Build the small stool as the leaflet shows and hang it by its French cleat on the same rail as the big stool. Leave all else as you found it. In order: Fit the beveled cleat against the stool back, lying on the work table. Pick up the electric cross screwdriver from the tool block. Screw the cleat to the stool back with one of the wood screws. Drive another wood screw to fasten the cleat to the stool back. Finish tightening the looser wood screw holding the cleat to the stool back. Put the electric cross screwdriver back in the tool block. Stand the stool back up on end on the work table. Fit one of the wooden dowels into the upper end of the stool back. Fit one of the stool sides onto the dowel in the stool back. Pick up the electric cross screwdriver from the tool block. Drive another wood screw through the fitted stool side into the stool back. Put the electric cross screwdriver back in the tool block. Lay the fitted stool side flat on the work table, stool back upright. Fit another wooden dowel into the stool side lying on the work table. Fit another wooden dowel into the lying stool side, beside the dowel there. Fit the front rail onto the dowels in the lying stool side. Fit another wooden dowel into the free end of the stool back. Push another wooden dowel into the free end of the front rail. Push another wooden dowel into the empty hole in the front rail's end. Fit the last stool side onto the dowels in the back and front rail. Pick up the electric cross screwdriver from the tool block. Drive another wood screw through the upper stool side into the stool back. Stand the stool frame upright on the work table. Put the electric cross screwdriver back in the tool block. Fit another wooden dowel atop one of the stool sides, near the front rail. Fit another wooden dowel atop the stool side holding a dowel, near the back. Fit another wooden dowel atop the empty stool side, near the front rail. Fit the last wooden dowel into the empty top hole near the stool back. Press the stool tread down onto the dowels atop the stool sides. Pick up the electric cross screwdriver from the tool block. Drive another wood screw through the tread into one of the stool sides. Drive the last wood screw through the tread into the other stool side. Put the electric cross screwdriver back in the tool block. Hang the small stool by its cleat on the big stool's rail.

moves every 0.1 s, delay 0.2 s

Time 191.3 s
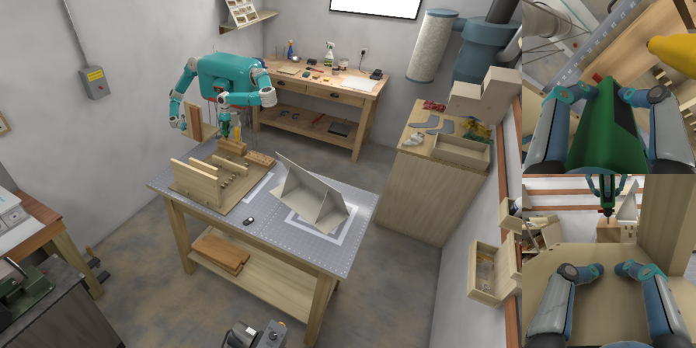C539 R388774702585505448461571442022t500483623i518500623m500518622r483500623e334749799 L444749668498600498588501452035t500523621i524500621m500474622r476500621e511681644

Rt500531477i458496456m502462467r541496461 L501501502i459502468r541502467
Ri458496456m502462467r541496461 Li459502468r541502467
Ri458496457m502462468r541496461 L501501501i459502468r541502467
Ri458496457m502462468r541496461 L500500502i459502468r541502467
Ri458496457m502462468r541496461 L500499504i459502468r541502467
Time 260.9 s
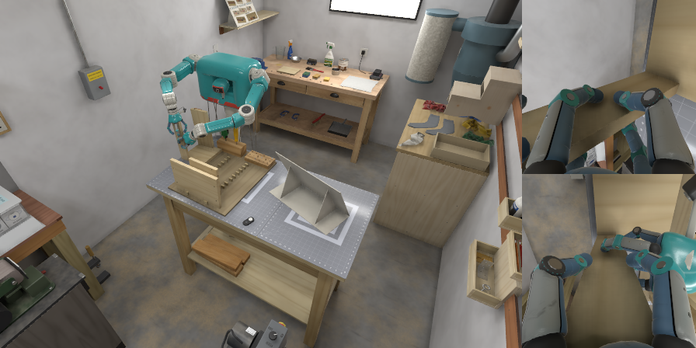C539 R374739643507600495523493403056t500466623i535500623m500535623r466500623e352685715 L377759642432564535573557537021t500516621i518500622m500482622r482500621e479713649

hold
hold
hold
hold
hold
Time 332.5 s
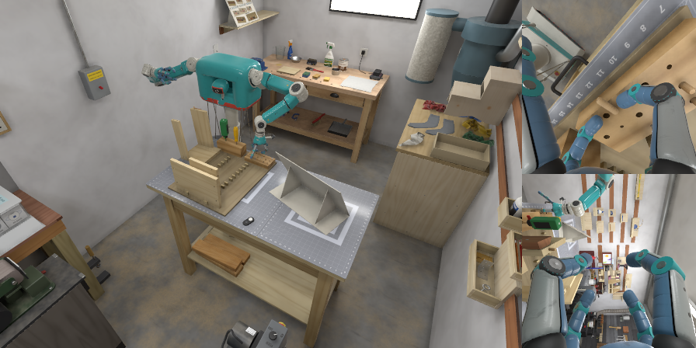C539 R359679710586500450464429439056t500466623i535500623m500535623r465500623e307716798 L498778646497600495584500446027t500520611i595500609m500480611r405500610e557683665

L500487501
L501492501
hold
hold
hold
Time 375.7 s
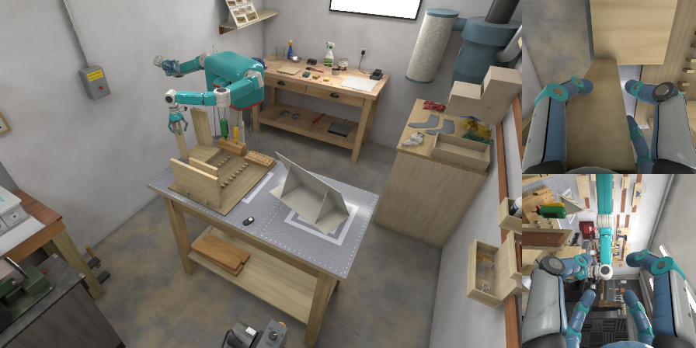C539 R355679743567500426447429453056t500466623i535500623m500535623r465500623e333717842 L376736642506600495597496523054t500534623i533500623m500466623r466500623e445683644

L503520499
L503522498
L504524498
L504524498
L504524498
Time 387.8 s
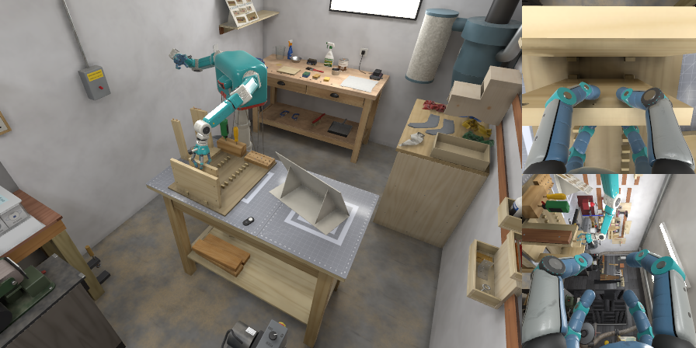C539 R364679772547500412437429467056t500466623i535500623m500535623r465500623e366717874 L420746567487597480404483479029t500520624i521500624m500478624r478500624e474672629

Lt500470476i461500465m500541464r541500464
Lt500469477i461500465m500542463r542500462
Lm500542462r542500461
Lt500471478
hold
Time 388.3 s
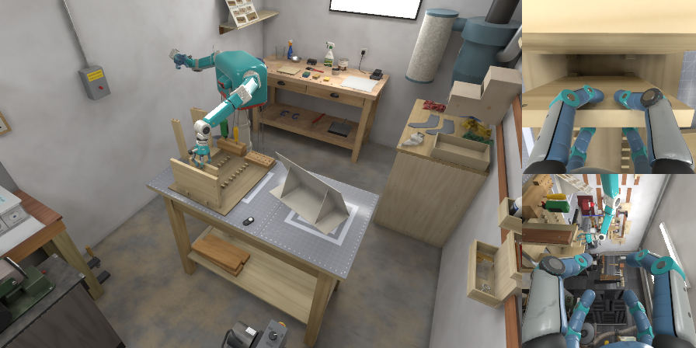C539 R364679772547500412437429467056t500466623i535500623m500535623r465500623e366717874 L421746568488598481403484479024t500517622i517500622m500479623r479500623e474672629

hold
R501499495 L499489498
R502498487500500501500 L499480498
R503497475499499502500 L500467500e508480502
R504497464498499502500 L503458504e514473503
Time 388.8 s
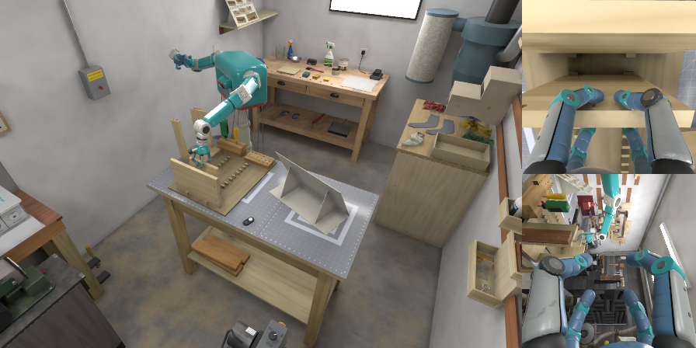C539 R364679770547500412438429467056t500466623i535500623m500535623r465500623e366717873 L421744568489598482403485479024t500517622i517500622m500479623r479500623e474672629

R504496454498499502500 L508457512497501501500t500472479i463500468m499542462r542500461
R506496447498499503500 L513462522498503500500t500474481m499541462r541500462
R507495443498499504500 L509465526498510500500
R506495443498499504500 L504469528497517499500
R505496443498499503500e485491448 L497472528496525498500
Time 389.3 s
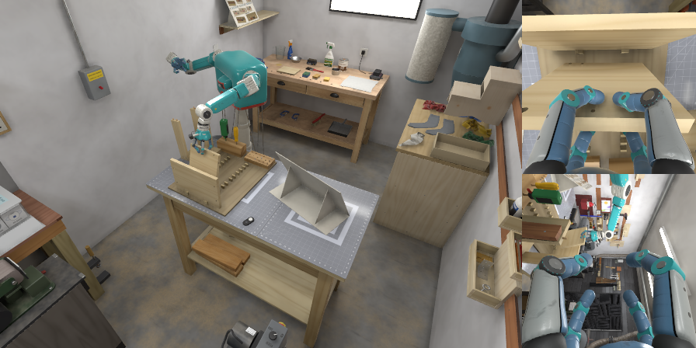C539 R366677746549499413442425468056t500466623i535500623m500535623r465500623e356715856 L424725574487597479403483483021t500515620i516500621m500480623r481500623e484660631

R505496443498499503500e489490448 L493474528495530497500
R506495443498499503500e493489446 L491474527495532497500t500475482m499541462
R506495444498499503500 L492474527495532498500
R505496450498499503500 L492474528495532498500m499541461r541499461
R505497459499499503500 L492474528495531497500m499541461r541499461
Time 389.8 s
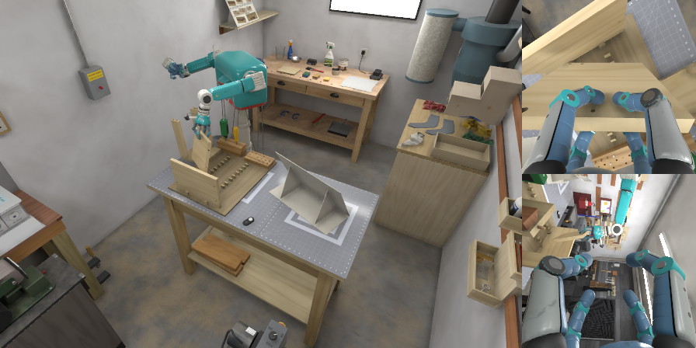C539 R370676715552499415448421468056t500466623i535500623m500535623r465500623e349711827 L421711589481596480407488534022t500515620i516500621m500480623r481500623e495654633

R503497472 L492474528495531497500t500475483i463499469m499541462r541499461
R502497483499500501500 L492473528495532498500i463499469m499541461r541499461e503491504
R501498493 L492474528495532498500i464499469m499541461r541499461
L492474528495532498500i464499469m498541461r541499461
L492474527495532498500i464499469m498541461r541499461
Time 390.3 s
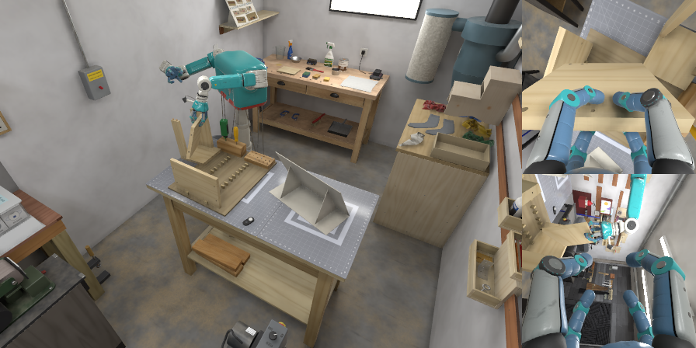C539 R372675697554500416452418469056t500466623i535500623m500535623r465500623e350708807 L416698603474595485442497582022t500515620i516500621m500480623r481500623e498651635

L491473527495531498500i464499469m498541461r541499461
L491474527495531497500i464499469m498541461r541499460
L492474527495532498500i464499469m498541460r541499460
L492474528495532498500i464499469m498542460r541499460
L492474528495532498500i464499469m498542460r541499460e488489505
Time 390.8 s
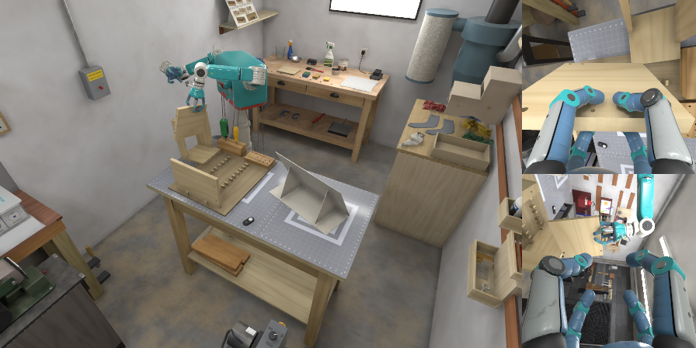C539 R371675697554500416452418469056t500466623i535500623m500535623r465500623e351708807 L410686618473596493498507600022t500515620i516500621m500480623r481500623e496647636

L492474527495532498500i464499469m498541460r541499460e487488506
L492474527495531498500t499476484i464498470m498541460r541499460e486489505
L491475527495531498500t499476484i464498470m498542460r541499460e484490505
L491476528495532498500t499476484i464498470m498542459r541499460e482490506
L491478529494532498500t499476484i464498470m498542459r541499460e482490507
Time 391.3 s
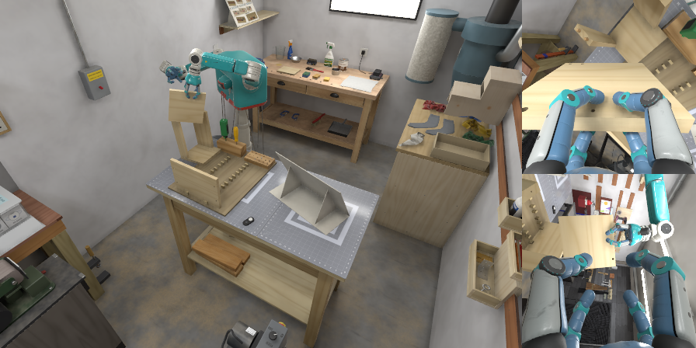C539 R371675697554500416452418469056t500466623i535500623m500535623r465500623e351708807 L405673632475597500555514582022t500515620i516500621m500480623r481500623e489642638

L491481530493531498500t499476484i464498470m498542459r541499459e482490508
L491485532492530497500t499476484i464498470m498542459r541499459e481490509
L490489533491530497500t499476484i464498470m498542459r541499459e480491510
L489493534490530497500i464498470m498542458r541499459e480491510
L489495534490530498500t499476485i464498470m498542458r541499459e481492510
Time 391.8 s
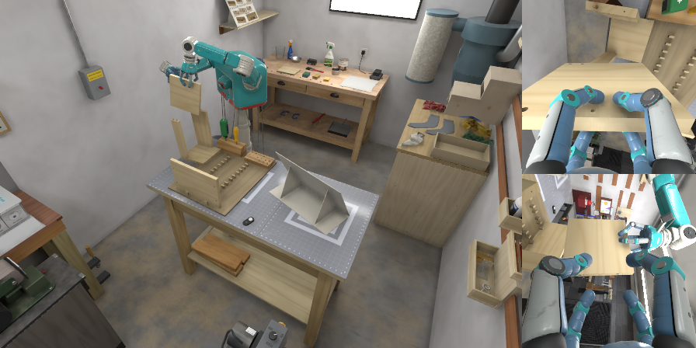C539 R371675697554500416452418469056t500466623i535500623m500535623r465500623e351708807 L400664648482598501592517535022t500515620i516500621m500480623r481500623e479637642

L491497532490527498500t499476485i464498471m498542459r541498459e482493510
L493498528492523498500t499476485i464498471m498542459r541498459e484494510
L495497520494516499500t499476485i464498471m498542458r542498457
L497497512496510499500t499476485i464498471m498542457r542498457
L500498506t499476485i464498471m498542457r542498457
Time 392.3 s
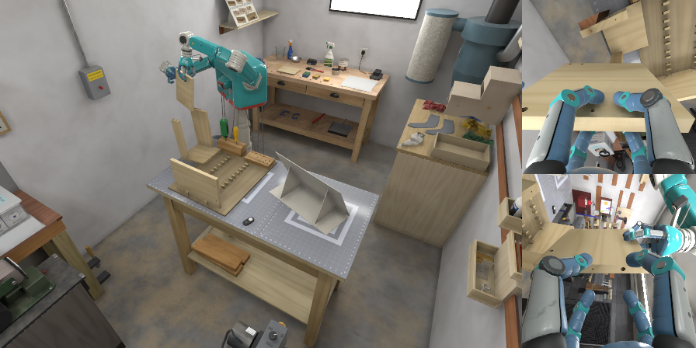C539 R371675697554500416452418469056t500466623i535500623m500535623r465500623e351708807 L394663664485599492598513484022t500515621i516500621m500480623r481500623e468632648

Lt499476485i464498471m498542457r542498457
Lt499476485i465498471m498542457r542498457
Lt499476485i465498471m498542457r542498456
Lt499477485i465498471m498542457r542498456 B500500501
Lt499477485i465498472m498542457r542498456 B502500508
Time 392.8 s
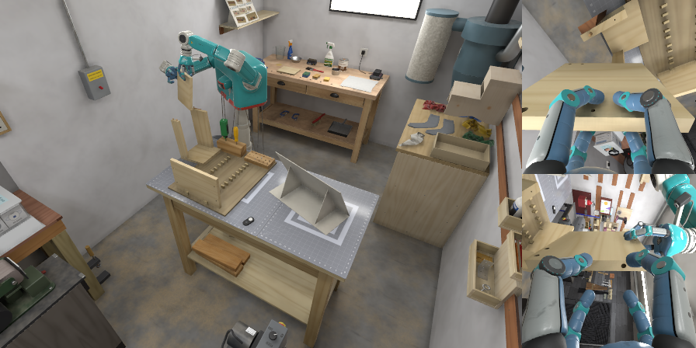C539 R371675697554500416452418469056t500466623i535500623m500535623r465500623e351708807 L393663666486599491597512478022t500515621i516500621m500480623r481500623e466632649

Li465498472m498542457r542498456 B506500521
Lt499477486i465498472m498542457r542498456 B509501538
R502499498 L502498499t499477486i465498472m498542456r542498456 B512502551
L502498498t499477485i465498472m498542456r542498455 B516504559
Lt499477485i465498472m498542456r542498455 B518506563
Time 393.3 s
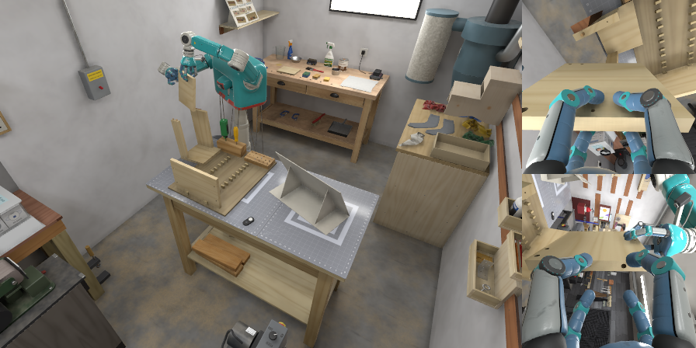C539 R375675690560500420454418466056t500466623i535500623m500535623r465500623e346708800 L399663661486599489598512486022t500516621i517500621m500480623r481500623e471632649

Lt499477486i465498472m498542457r542498455 B519508562
Lt499477486i465498473m498542457r542498456 B518510555
Lt499477486i465498473m498542456r542498456 B517513544
Lt499477486i465497473m498542456r542498455 B515515535
Lt499477486i465497473m498542456r542498455 B511517525
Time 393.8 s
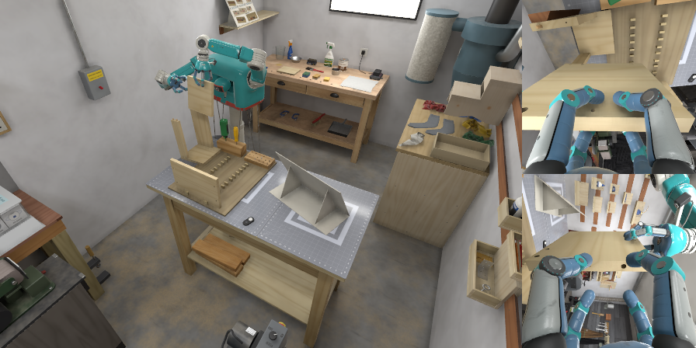C539 R391675664580500440466418454056t500466623i535500623m500535623r465500623e333708762 L423663643490599486598512514022t500516621i517500621m500480623r481500623e495632652

Lt499477486i465497473m498542456r542498455 B506519512
Lt499477486i465497473m498542456r542498455 B502520497
R500497505 L500496505t499477486i465497473m498542456r542498455
Lt499477486i466497473m498542455r542498455
Lt499478486i466497473m498542455r542498454
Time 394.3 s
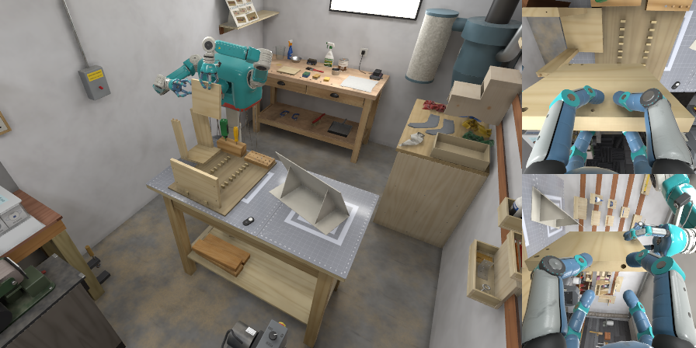C539 R397675654586500449470418451056t500466623i535500623m500535623r465500623e329708743 L430663636491599485596512524022t500516621i517500621m500480623r481500622e504632654

Lt499478486i466497473m498542455r542498454
Lt499478487i466497474m497542456r542498455
Lt499478487i466497474m497542456r542498455
Lt499478487i466497474m497542455r542498454
Lt499478487i466497474m497542455r542498454
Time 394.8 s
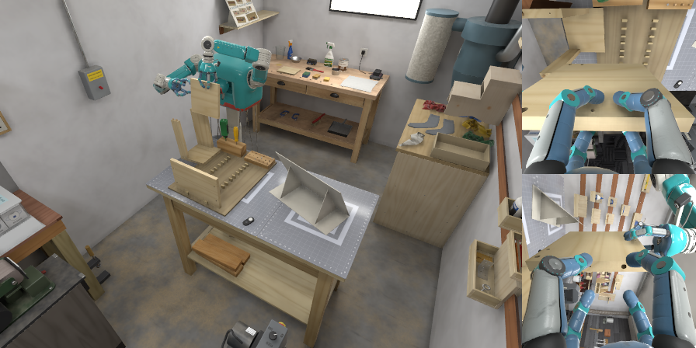C539 R396675656585500447470418451056t500466623i535500623m500535623r465500623e329708745 L429663637491599485597512522022t500516621i517500621m500480622r481500622e502632653

Lt499478487i466497474m497542455r542498454
Lt499478487i466497474m497542455r542498454
R503499500 Lt499478487i466497474m497542455r542498454 B500500499
R505499497500499500500 Lt499478487i466497474m497542455r542498454
R510500492499498500500t500501500i499500500m500499500r501500500 Lt499478487i466497474m497542454r542498453
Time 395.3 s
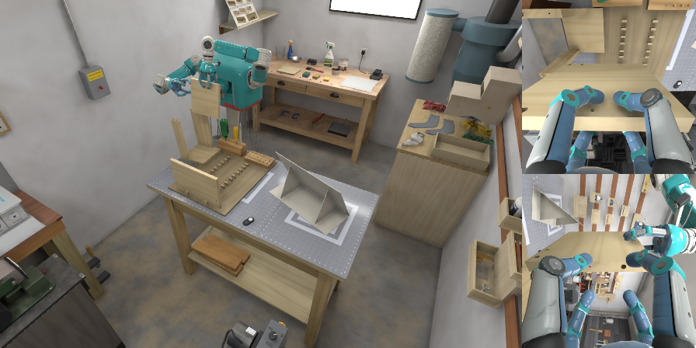C539 R396675655585500448470418451056t500466623i535500623m500535623r465500623e329708745 L429663637491599485597512523022t500516621i517500621m500480622r481500622e502632654

R514500490499498499500 Lt499478487i466497475m497542455r542498454
R519500489t500503499i496500499m500497499r504500499 Lt499478487i466497475m497542455r542498454
R521499488t500509498i487500497m500488498r513500497 Lt499478488i466497475m497542455r542498454
R522499488t500503499i496500499m500496499r504500499 Lt499478488i466497475m497542455r542498454
R523499487t500510497i486500496m500487496r514500496 Lt499478487i466497475m497542454r542498453
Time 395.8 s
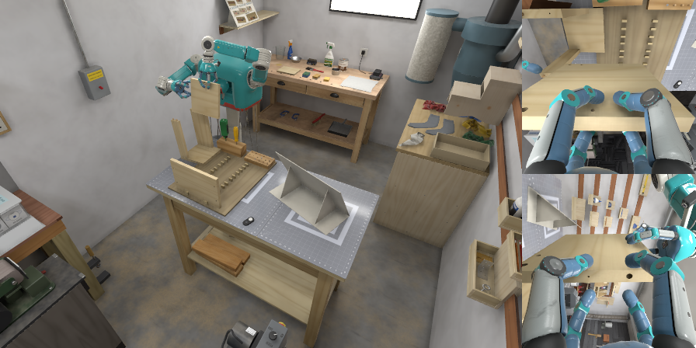C539 R403676650587499450470418451051t500468623i532500623m500533622r468500623e334708740 L429663637491599485597512523022t500516621i517500621m500480622r481500622e502632654

R524498487t500497501i505500501m500504501r495500501 Lt499478487i466497475m497542455r542498454
R524497489i506500502r494500502 Lt499478487i467497475m497542455r542498454
R520498491t500494502m500507503 Lt499478487i467497475m497542455r542498454
R514498493 Lt499478487i467497475m497542454r542498453
R508499496 Lt499478487i467497475m497542454r542498453
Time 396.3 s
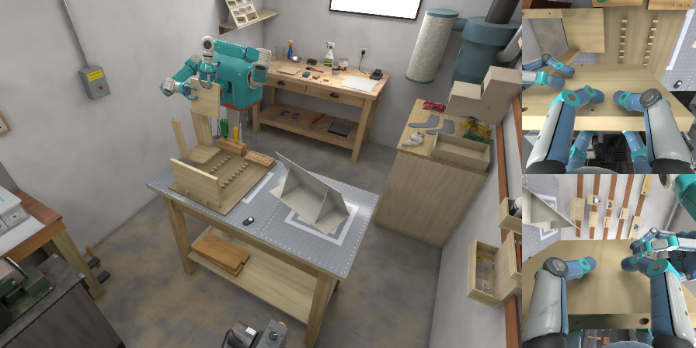C539 R415675643587499450471418451045t500470623i529500623m500529622r471500622e343706732 L429663637491599485597512523022t500516621i517500621m500480622r481500622e502632654

R504499499 Lt499478487i467497475m497542454r542498453
Lt499478487i467497475m497542454r542498453
R501498502 Lt499478487i467497475m497542454r542498453
Rt500508500i492500500m500491500r508500500 Lt499478487i467497475m497542454r542498453
Rt500512500i488500500m500487500r512500500 Lt499478487i467497475m497542454r542498453
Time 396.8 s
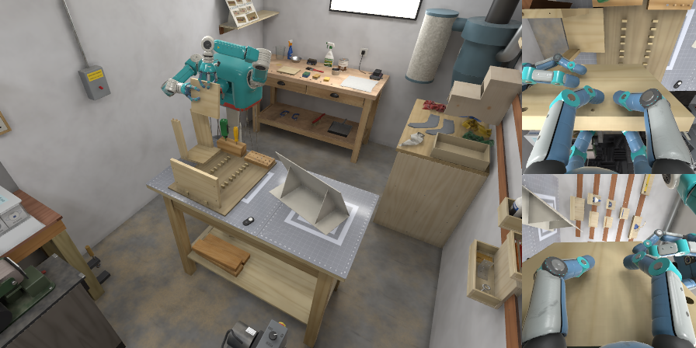C539 R418675641586499450470418451049t500469623i531500623m500531623r469500623e347705730 L429663637491599485597512522022t500516621i517500621m500480622r481500622e502632654

Rt500512500i488500500m500487500r512500500 Lt499479487i467497476m497542454r542498453
Rm500493500r507500500 Lt499479487i467497476m497542454r542498453
Rt500510495i485500493m500484492r515500493 Lt499479488i467497476m497542454r542498453
Rt500522486i469500479m500468477r532500478 Lt499479488i467497476m497542454r542498453
Rt500531476i459500463m500458461r542500462 Lt499479488i467496476m497542454r542498453
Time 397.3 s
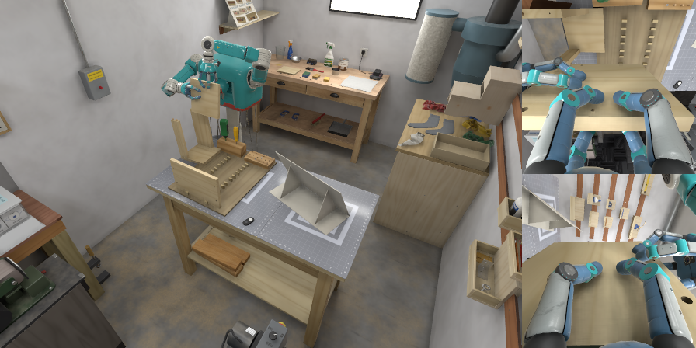C539 R418675641586499450470418451026t500480624i520500624m500520624r479500624e346705730 L429663637491599485597512523022t500516621i517500621m500480622r481500622e502632654

Lt499479487i467496476m497542454r542498453
Lt499479487i467496476m497542454r542498452
Rt500528478 Lt499479487i467496476m497542454r542498452
Lt499479488i467496477m497542455r542498453
Lt499479488i468496477m497542455r542498453
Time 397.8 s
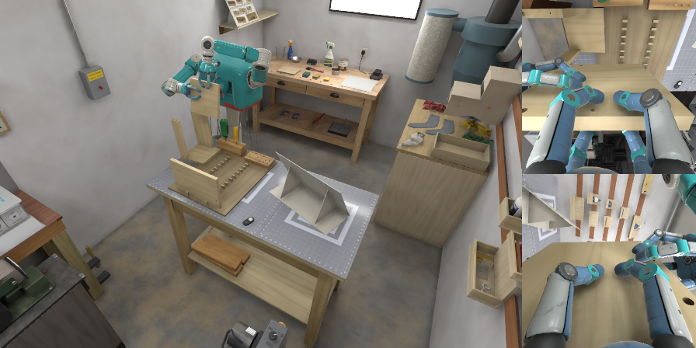C539 R418675641586499449470418451021t500483621i518500622m500518622r481500622e346705730 L429663637491599486597512523022t500516621i517500621m500480622r481500622e502632654

Lt499479488i468496477m497542455r542498453
L501498501t499489494i482498490m498528481r528498480
Lt500500499i499500500m500501500r501500500
Lt500501500i501500500m500499500r498500500
Lt500502500i503500500m500497500r497500500
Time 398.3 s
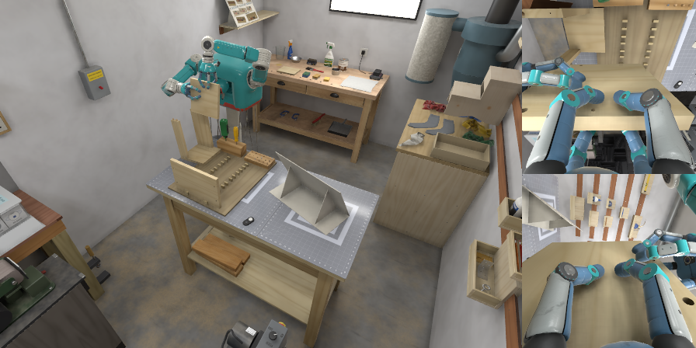C539 R418675641586499449470418451021t500483621i518500622m500518622r481500622e346705730 L429663637491599486597512523023t500517621i517500622m500480623r481500622e502632654

Lt500503500i503500500m500497499r497500499
Lt500506500i507500500m500495499r495500499
Lt500508501i508500501m500494500r495500500
Lt500508501m500496501
Lt500504501m500499501r498500501
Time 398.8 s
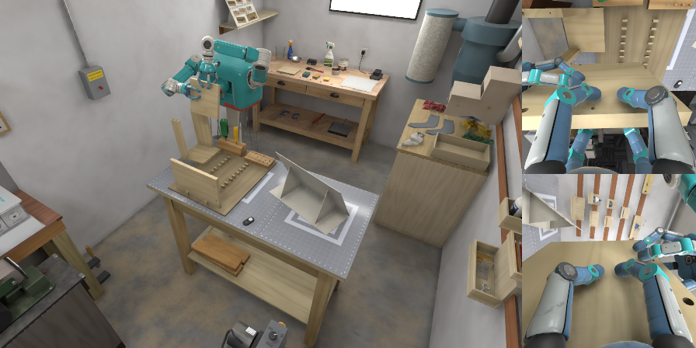C539 R418676641586499449470418451021t500484621i518500622m500518622r481500622e346705730 L429663637491598485597512523035t500523622i523500622m500475622r476500622e502632654

Lt500501500
L501496502t500501500i502500500m500499500r498500500
L502490503
L502480507i502500500m500498500r498500500
Rt500527480 L502472511
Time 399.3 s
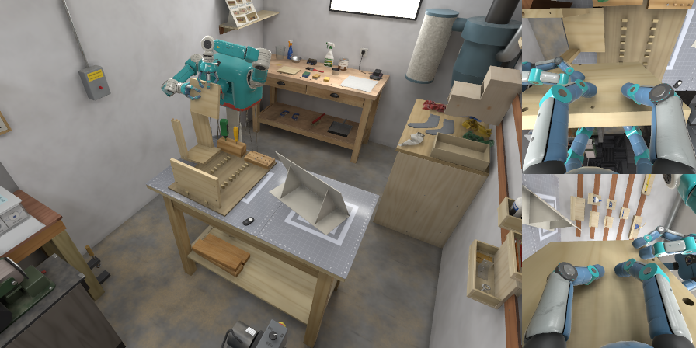C539 R418676641586499450471418451021t500484621i518500622m500518622r481500622e346705730 L429662637491599485597512522044t500529623i528500623m500472623r472500623e502632654

R498498504497500501500e496499502 L499473522499500500500t500502500i502500500m500498500r498500500
R494499508493500503500 L494483536497500500500r498500500
R486500514488501506500 L489493547496500500500i502500500m500498500r498500500
R478502520481501510500 L486500553496500500500e490485514
R474507523476502512500 L485505552496500500500t500502500i502500500m500498500r498500500e488486515
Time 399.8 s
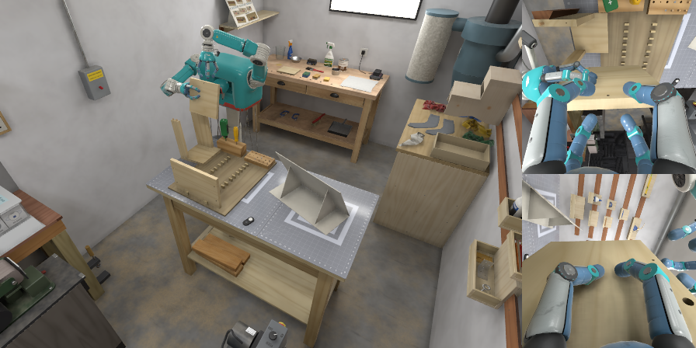C539 R416676643586499450473414457021t500484621i518500622m500518622r482500622e345705731 L427652648491598482597513522048t500531623i530500623m500470623r470500623e500627658

R475513524475502513500 L484511547496499500500e485489513
R476518523474502514500 L483519538496499501500t500502500i502500500m500498500r498500500e482493509
R476520521474501514500 L481527528496500501500r498500500e480496506
R477523521474501514500 L479535519496500500500t500502500i502500500m500498499r498500500e478501503
R477523521474502514500 L478542511496500500500e475505500
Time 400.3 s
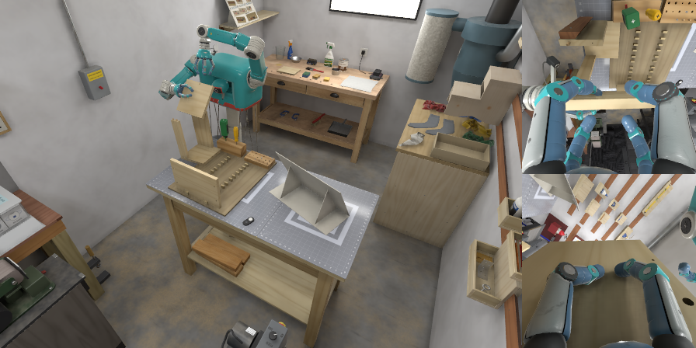C539 R402683655585496448495400500021t500484621i518500622m500518622r482500622e337717743 L418659672490596474596515522053t500533623i533500623m500467623r467500623e492620664

R477523521474502514500 L479544506496500500500m500499500e475507497
R478522521474501514500 L482539503497500501500e477508497
R479522521474501513500 L486530502498500501500e482507498
R479523520475501513500 L492519502498500501500
R485523515481501510500 L496509502
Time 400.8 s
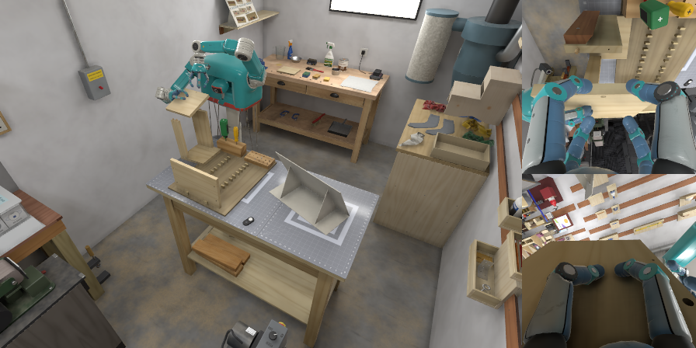C539 R389696666586493449520414546021t500484621i518500622m500518622r482500622e336732756 L407681676491594468596517521056t500535623i534500623m500465623r466500623e479622665

R494524508490501505500
R500518502
R502508500
R501500501499500500500
hold
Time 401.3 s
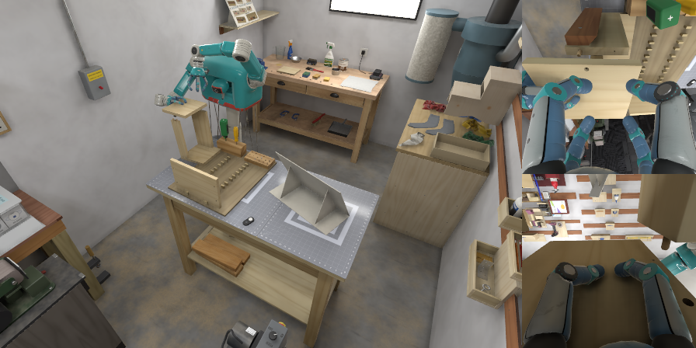C539 R383708670586491449530429563021t500484621i518500622m500518622r482500622e340741764 L405685676490594467596518521056t500535623i534500623m500465623r466500623e476624664

hold
R505498498 L501499501
R509499496499499500500
R512501494
R513501493499499499500t500527481i460501464m500459461r540501463 L500499500
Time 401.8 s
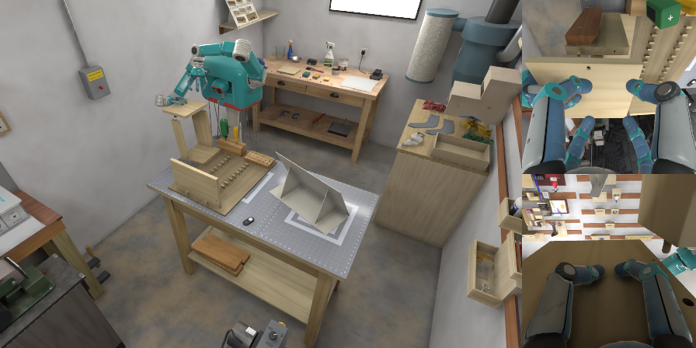C539 R384708670586491450530429564021t500484621i518500622m500518622r482500622e340742764 L405685676490594467596518521056t500535623i534500623m500465623r466500623e476624664

R514501493499498499500 L494499496501500499500
R515501493499498499500 L486499489503500498500
R514501492499499499500 L474500478507500496500
R513501492498499499500e506499492 L464503469509500494500
R508502495i460501464r540501463e504500495 L460511465510500494500
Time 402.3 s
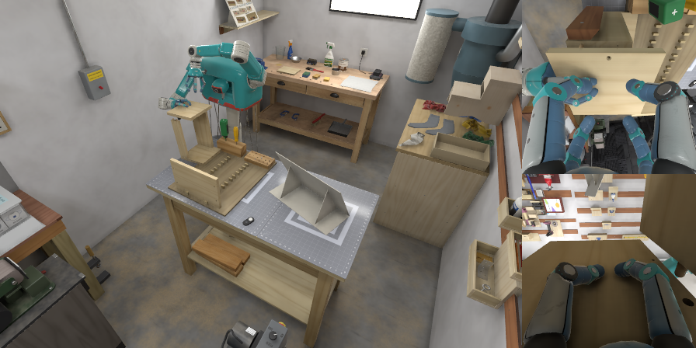C539 R392710666587489452527430566021t500484621i518500622m500518622r482500622e345742759 L400685673492595470597515521056t500535623i534500623m500465623r466500623e473626664

R503503499i460501464r540501463 L461520466510500494500
R502503501i460501464r540501463 L466525469510499495500
R502502501i460501464r540501463 L471527472509499495500
Ri460501463r540501462 L478529478507500496500
R501499502i460501463r540501462 L486530486504500498500e479525505
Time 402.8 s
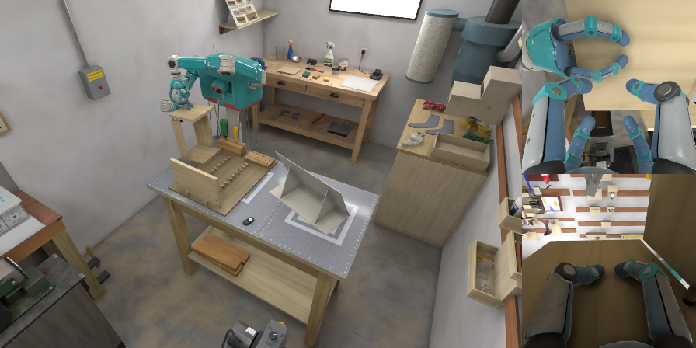C539 R394712664587488453526430567021t500484621i518500622m500518622r482500622e347742757 L381695655504599490597499523056t500535623i534500623m500465623r466500623e453642662

R501498502i460501463r540501462 L494522492502500499500
Ri460501463r540501462 L499509498
Ri460501463r540501462
Ri460501463r540501462 L501498501
Ri460502463r540501462
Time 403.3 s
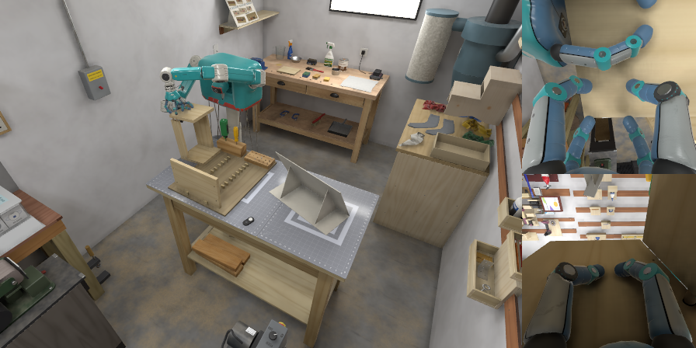C539 R395713664587488453526430567021t500484621i518500622m500518622r482500622e347743758 L375706649508600496597493523056t500535623i534500623m500465623r466500623e443654664

Ri460502464r540502463 L501499501
Ri460502464r540502463 L501502501
Ri460502464r540502463 L501504501
R501499501i460502464r540502463 L501504501
R501500501t500526482i460502464m499459461r540502463 L501504501
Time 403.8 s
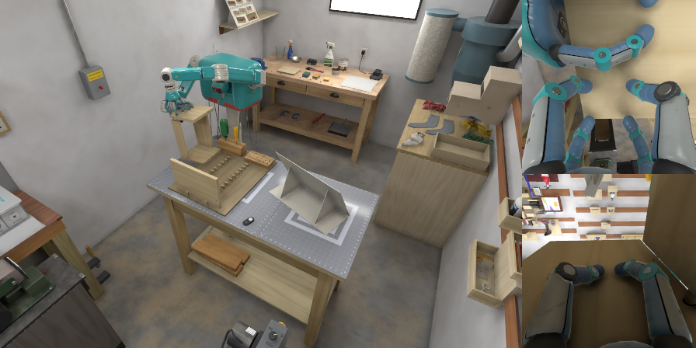C539 R395713664587488453526430567021t500484621i518500622m500518622r482500622e347743758 L375707649508600496597494523056t500535623i534500623m500465623r466500623e443655663

R501502501i460502464m499459461r540502463 L501504501
R501502501i460502464m499459461r540502463 L502505501
R501502501i460502464m499459461r540502463 L502505500
R501503501i460502464m499459461r540502463 L501505500
R501503501i460502464m499459461r540502463 L501506500
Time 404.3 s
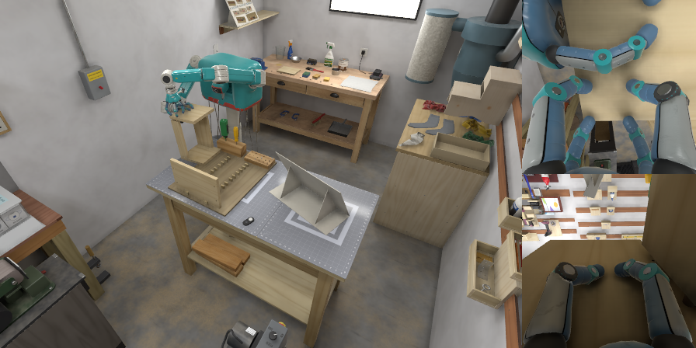C539 R395714664587488453526430566021t500483621i518500622m500518622r482500622e348743758 L376710649507600496597494523056t500535623i534500623m500465623r466500623e443656662

R501504501i460502464m499459461r540502463 L501508500
R501505501i460502464r540502463 L502510500t500500501
R501506501i460502464r540502463 L502511500i501500501
R501507500i460502464r540502463 L502513500
R501507500i460502464r540502463 L501514500
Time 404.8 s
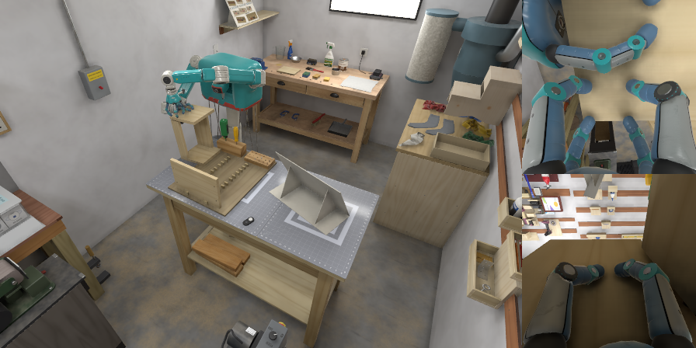C539 R395715664587487453526430567021t500483621i518500622m500518622r482500622e348744758 L376711649507600496597494523056t500535623i534500622m500465623r466500623e444656662

Ri460502464r540502463 Lr499500501
Ri460502464r540502463 L501513500500500500500
Ri461502464m499459460r540502462 Li501500502
Ri461502464m499459460r540502462
Ri461502464m499459460r540502462
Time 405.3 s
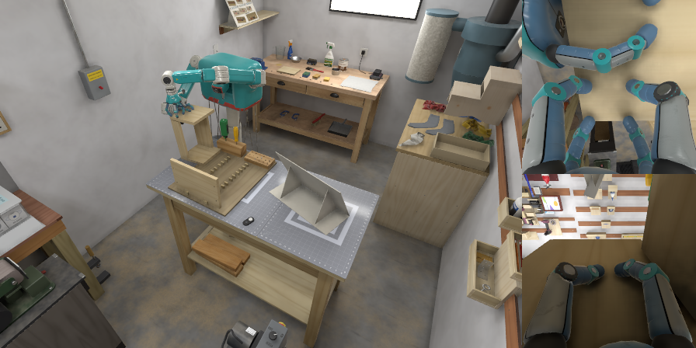C539 R395716664587487453526431567021t500484621i518500622m500518622r482500622e349744758 L376711649507600495597494523056t500535623i534500623m500465623r466500623e444657662

R501507500i461502464m499459460r540502462 L501514500t500500501
R501508500i461502464m499459460r540502462 L502515500
R501509500i461502464m499459460r540502462 L502516499
R501510500i461502464m499459460r540502462 L501517499
R501511500i461502464m499459460r540502462 L501518499
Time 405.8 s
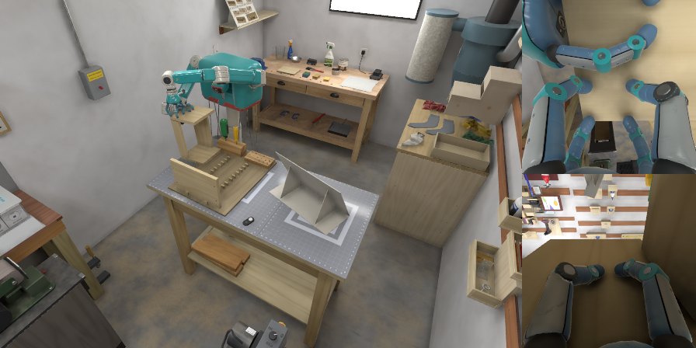C539 R395716664587487453526431567021t500484621i518500622m500518622r482500622e349744758 L376711649507600496597495523056t500535623i534500623m500465623r466500623e444657661

R501512500t500528478m500459462r540500463 L501519499i502500502
R501513500 L501520499
R501514500 L502520499
R501515500
R501516499 L501520499r498500501
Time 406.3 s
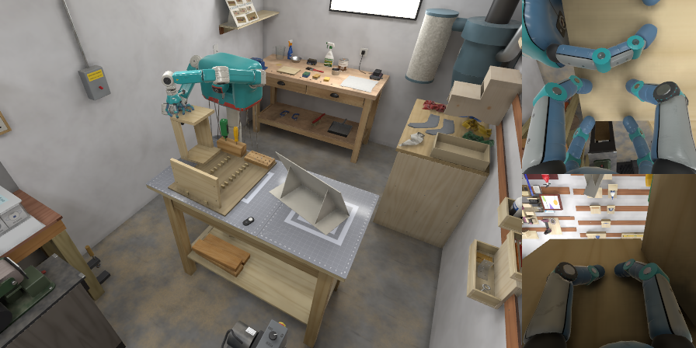C539 R395716664587486453525431568021t500484621i518500622m500518623r482500622e350744758 L376712649507600496597495523056t500535623i534500623m500465623r466500623e444657661

R501517499
R501518499
hold
hold
R501518499 Li503500502
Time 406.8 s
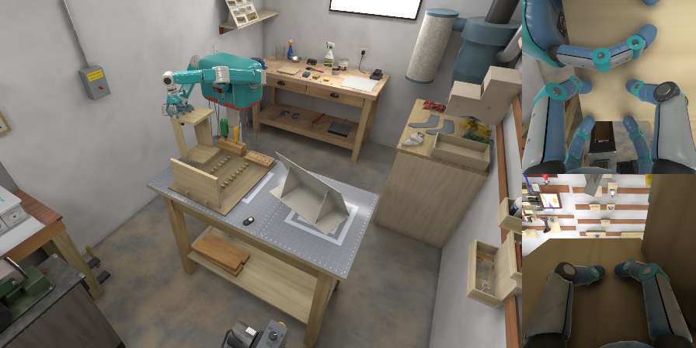C539 R395717664587485453525431568021t500484621i518500622m500519623r482500622e350745758 L376712649506600495597495523056t500535623i534500623m500465623r465500623e444657661

R501519499 L501520499
R501521499 L501521499
R501521499 L501522499
R501521499
Lr498500502
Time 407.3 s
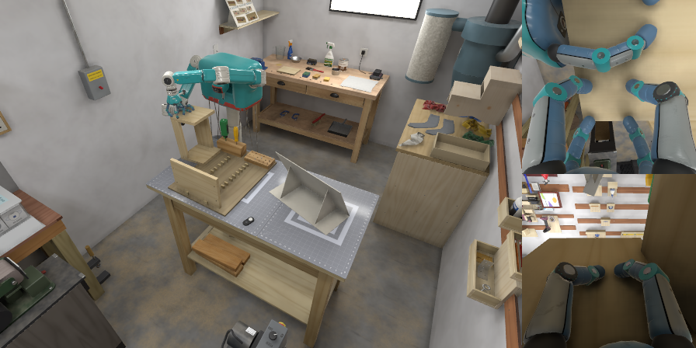C539 R395717664587485453525432569021t500484620i517500621m500519623r481500622e351745758 L376712649506600495597495523056t500535623i534500623m500465623r465500623e444657661

Lm500499501
hold
Li504500502
R501522499 L501522498t500501501
Lm500499500
